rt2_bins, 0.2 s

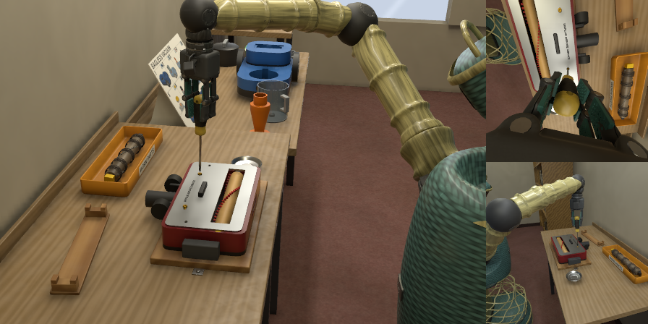R 675 -286 211, 0 0 -100, 90 -44 0, 31. Camera 432 1051 744, 9 -89 -44, -99 -11 2

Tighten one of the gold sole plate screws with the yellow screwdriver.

0 129 127 128 130 127 210 206
